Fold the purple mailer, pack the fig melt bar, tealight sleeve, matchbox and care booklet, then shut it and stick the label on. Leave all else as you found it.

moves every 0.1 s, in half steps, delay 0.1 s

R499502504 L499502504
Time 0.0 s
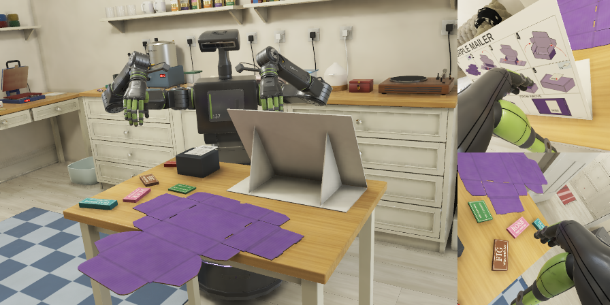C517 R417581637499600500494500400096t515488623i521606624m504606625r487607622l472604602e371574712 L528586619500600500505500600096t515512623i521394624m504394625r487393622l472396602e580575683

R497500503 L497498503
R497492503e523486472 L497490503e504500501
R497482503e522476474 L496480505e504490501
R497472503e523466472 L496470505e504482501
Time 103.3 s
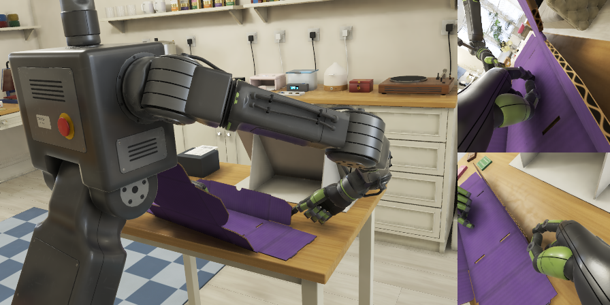C517 R533627504419553474494536593000t533578595i529610621m505540564r490538558l478538555e550555435 L471637535543590498438532571000t533422595i529389621m505460564r490462559l478463554e368571562

R497500500
R500498497500500500500
hold
hold
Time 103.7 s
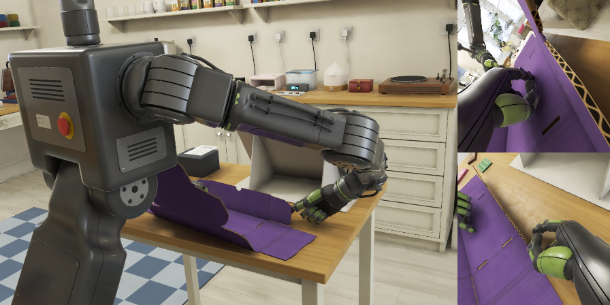C517 R532627505418550473493538592000t533578595i529610621m505540564r490538558l478538555e549556437 L471637534543590498438532571000t533422595i529390621m505460564r490462559l478463554e368571562

R494496476504500498500 L497512500
R486492454507498495500
R478492448509502489500
R469492459516506484500 L496512499i501507502
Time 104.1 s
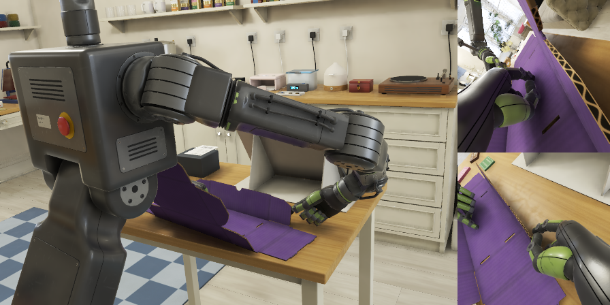C517 R531627501419552474494536593000t533578594i529610621m505540564r490538558l478538555e550555431 L471637535543590498438532571000t533422595i529389621m505460564r490462559l478463554e368571562

R466496472520512480500
R466500482521516478500 Li502508502
R466502484521518478500
R465502486521516478500i501498501e494480448 Li502509503
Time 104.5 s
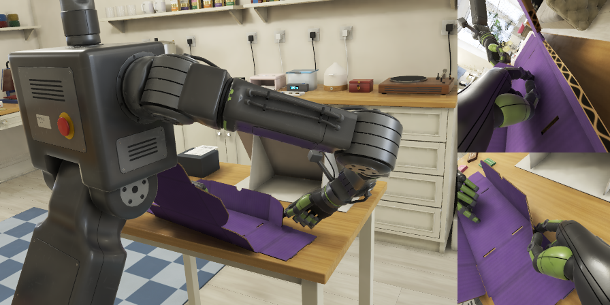C517 R525627495426566489506523597000t533578594i528611621m505540564r490538558l478538555e550551414 L471637534543590498438532571000t533422595i528389621m505460564r490462559l478463554e368571561

R457500490519514477500
R450498497517510480500 Li502510503
R446498512514504483500i501498501
R447500523511500483500i501498501
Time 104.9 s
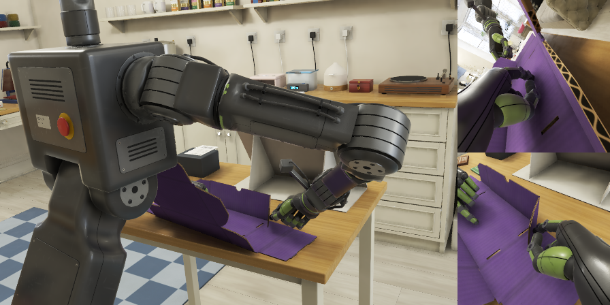C517 R516628494437578506519508598000t533578594i528611621m505540564r490538558l478538555e549547405 L471637534543590498438532571000t533422595i529389621m505460564r490462559l478463554e368571561

R459500531510496488500i501498501e517484551
R476500532509492489500i501499500e511500540 Li502510503
R483504530508492491500e501522524
R489506532508492491500e494530516 Li501511504
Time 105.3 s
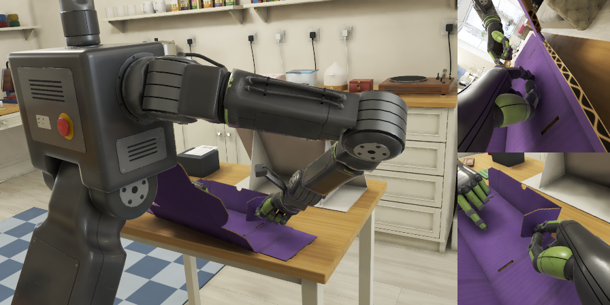C517 R508628500446583511517498599000t533578594i529608622m505540564r490538558l478538555e552544414 L471637534543590498438532571000t533422595i529389620m505460564r490462559l478463554e369571562

R494510535507492488500i501502499e495530522
R500506531506494490500e499516523
Ri501503499e500506513 Li501511504
hold
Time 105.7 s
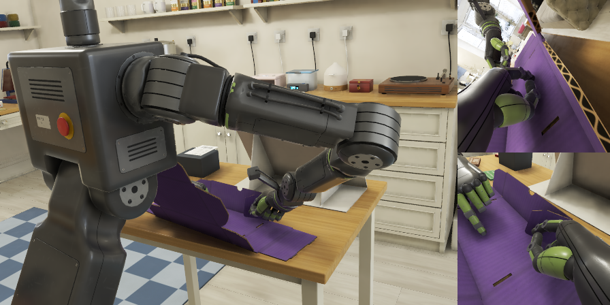C517 R507630507451586513511492599000t533578594i529608622m505540564r490538558l478538555e551549418 L471637534543590498438532571000t533422595i529389621m505460564r490462559l478463554e368571561

Ri500503499 Li501512504
hold
hold
Ri499502499 L496512502
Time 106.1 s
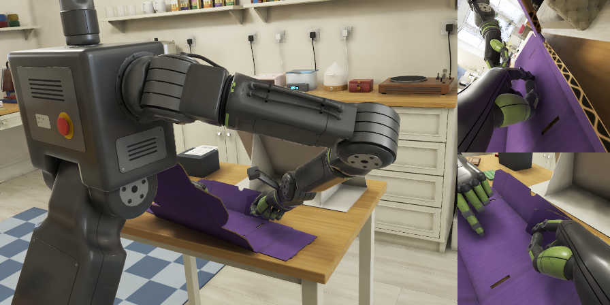C517 R507630508451586513511491599000t533578594i530610621m505540564r490538558l478538555e551549419 L471637534543590498438532571000t533422595i529389621m505460564r490462559l478463554e369571561

hold
hold
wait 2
Ri499501500 Li502511503
hold
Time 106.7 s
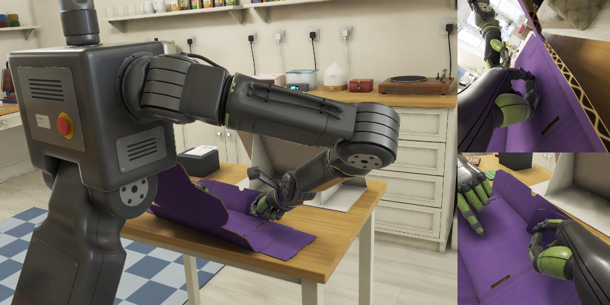C517 R507630508451586513511491599000t533578594i529611621m505540564r490538558l478538555e551549419 L471637534543590498438532571000t533422595i529390621m505460564r490462559l478463554e369571561

Ri499500500 Li502512503
Li501512503
hold
hold
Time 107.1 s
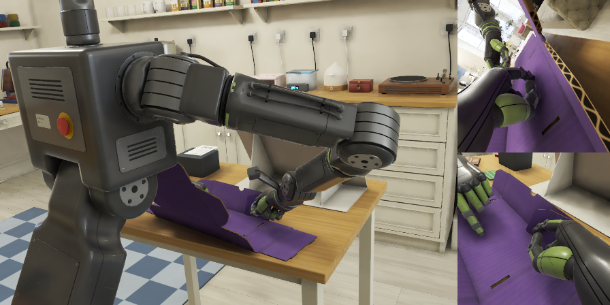C517 R507630508451586513511491599000t533578594i528610621m505540564r490538558l478538555e551549419 L471637534543590498438532571000t533422595i529390621m505460564r490462559l478463554e369571561

R498498499
R502484486496504505500
R503466471494508510500
R511456465493508512500i500501500e506454468
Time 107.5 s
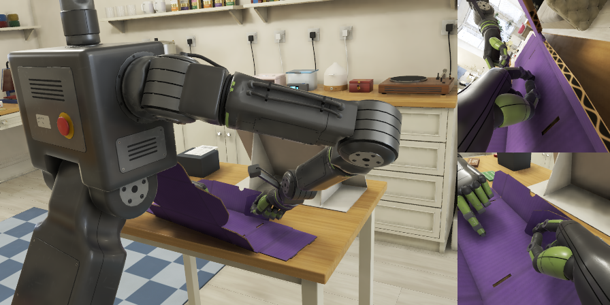C517 R508628506450585512513494599000t533578594i528610621m505540564r490538558l478538555e551548417 L471637534543590497438532571000t533422595i529390621m505460564r490462559l478463554e369571561

R516454466491508511500e499466460
R520452473491506511500i501500500e495476454 Li501512504
R522450477494504510500e492480457
R520452473492502509500
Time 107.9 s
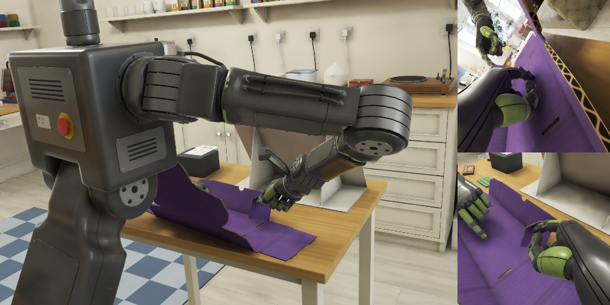C517 R512618499443582510519501598000t533578594i529610621m505540564r490538558l478538555e551541409 L471637534544590498438532571000t533422595i529390621m505460564r490462559l478463554e369571561

R514460462491502508500 Li501513504
R503490440489504509500
R492520420489506509500
R486536407488506508500
